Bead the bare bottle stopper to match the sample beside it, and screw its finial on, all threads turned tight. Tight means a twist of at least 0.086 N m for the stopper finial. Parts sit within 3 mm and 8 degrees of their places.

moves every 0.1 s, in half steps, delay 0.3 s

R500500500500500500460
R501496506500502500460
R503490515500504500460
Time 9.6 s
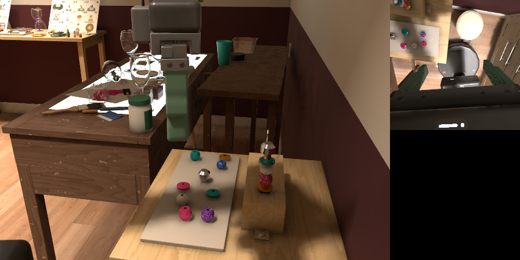C522 R496537349500600500504500400110e409448344

R508492539500504500500
R514502564500504500460
R518514585500504500469
R522524595500504500500
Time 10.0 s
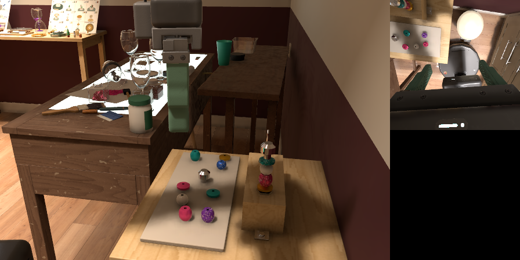C522 R497536351500600500502500400082e410448344

R523532598500504500500
R524536597503504500500
R522538595503506500500
R522538595
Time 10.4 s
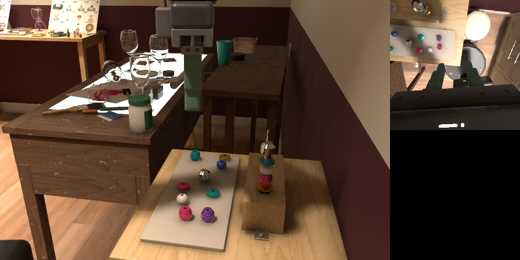C522 R501540369500600499499499400041e416449348

R522542595501504498500
R522544595501506498500
R522546593
R520548591503504500500
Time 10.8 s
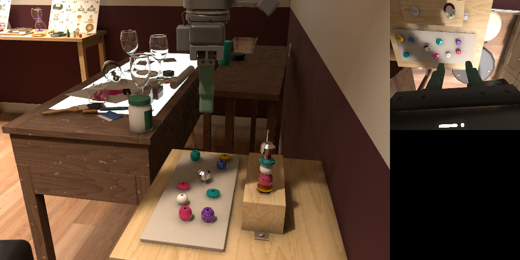C522 R507548390500600499496499400041e427451357

R520550589503506500500
R520550589
R521554587500504500500
R521558584500504500500
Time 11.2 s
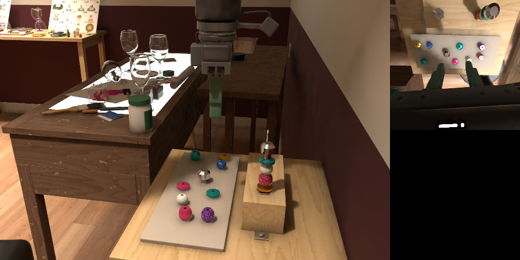C522 R511558410500600500492500400041e437456369

R519560580501506498500
R515562575
R514560561503504500500
R510556546503506500500
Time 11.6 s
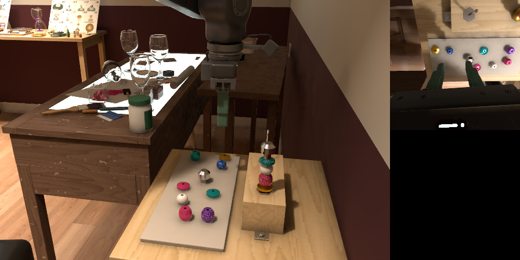C522 R517572431500600499488499401041e449468387

R506544528
R502528514501504498500
R501514506501504498500
R499506502500506500500
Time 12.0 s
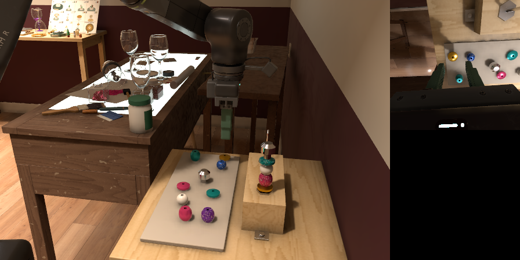C522 R519583441500600500484500401041e454475395

hold
hold
hold
hold
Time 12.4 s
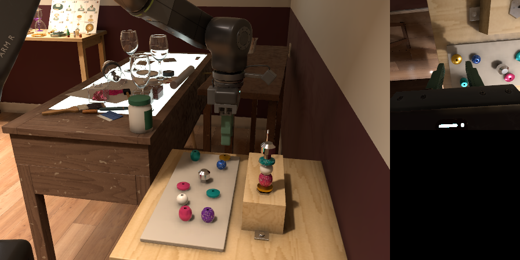C522 R519587442500600500481500402041e455478397

hold
R498496496
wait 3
R495516496
R494532495
R492544497
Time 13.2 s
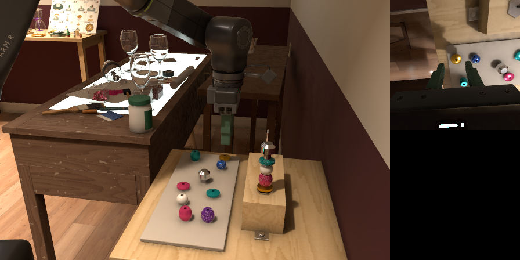C522 R519586442500600500481500402041e455477397

R494546498
R497538498
R500524497
R498510499
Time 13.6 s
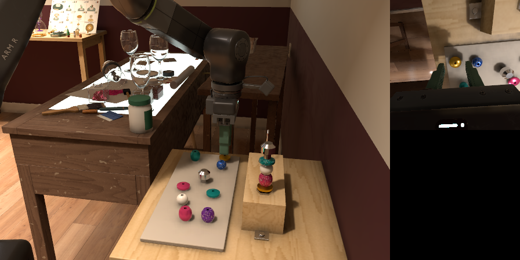C522 R518595442500600500481500402041e457480400

hold
hold
R500498497500500500469
hold
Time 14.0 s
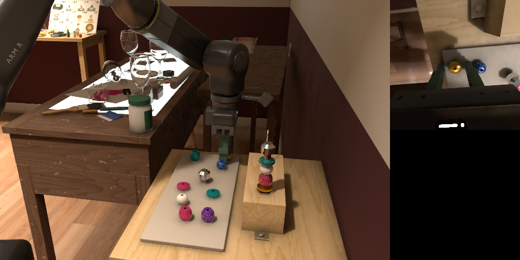C522 R518598442500600500481500402041e458482401

hold
hold
hold
hold
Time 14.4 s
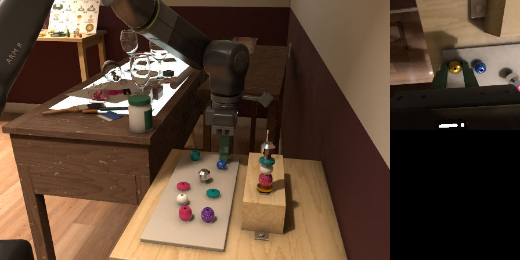C522 R518599442500600500481500402026e458482401

R500486497
R501470496
R505448486
R513434477
R521422463
R528418454
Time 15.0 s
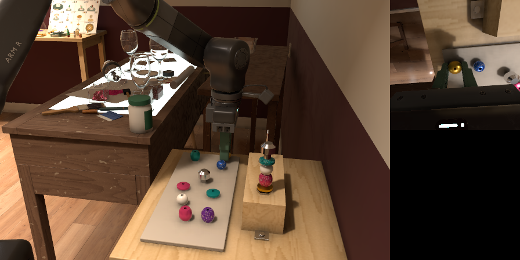C522 R519596441500600500481500402025e458481400

R533420447
R537426442
R538436438
R539448436
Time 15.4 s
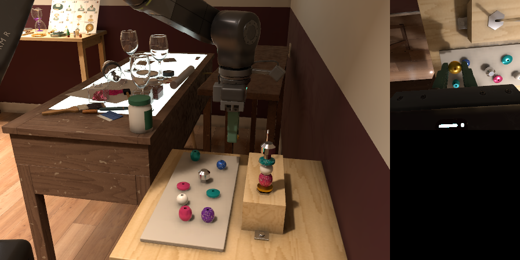C522 R524578433500600500481500402025e455473390

R536468440
R532488449
R522500464
R513504477
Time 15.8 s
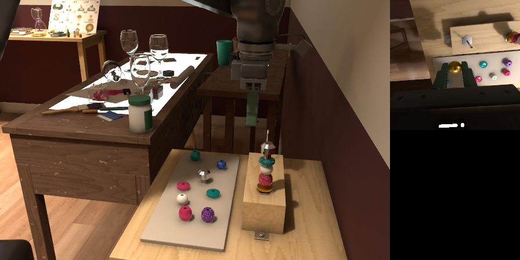C522 R531567422500600500481500402025e456470383

hold
hold
hold
hold
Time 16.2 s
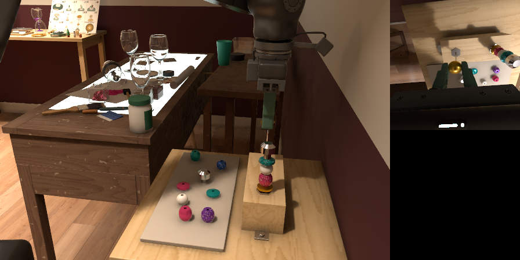C522 R537566414500600500481500402025e459470380

R500500497
R500504497
R497508498
R497508498
R498508499
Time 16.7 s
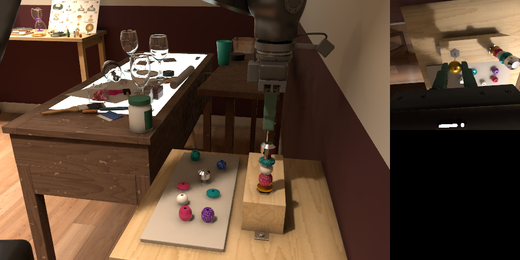C522 R537566414500600500481500402025e459470380

R498510499
R498510499
R498508499
R498508496
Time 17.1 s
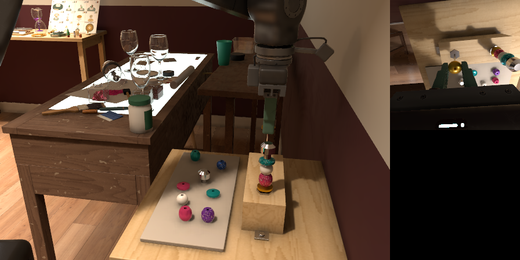C522 R537569414500600500481500402025e460471381

R498510496
R498510499
R498508499
R498508499
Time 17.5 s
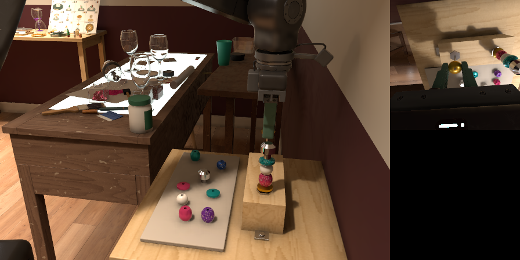C522 R537571414500600500481500402025e460471381

R498510499
R498510499
R497508498
R497508498
